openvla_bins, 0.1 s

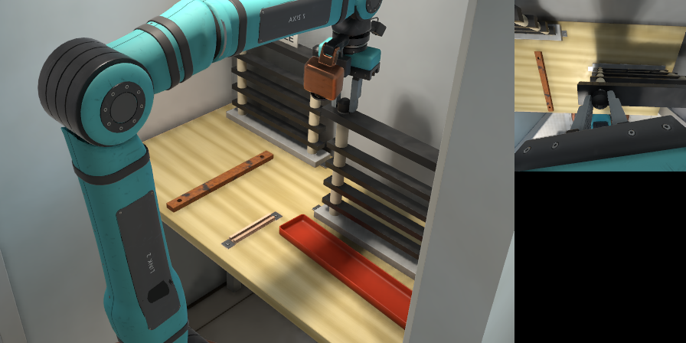R 175 -137 1326, 0 82 57, 85 31 -43, 27. Camera 945, 0 -82 -57

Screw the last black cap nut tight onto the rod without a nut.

128 128 128 128 94 104 98
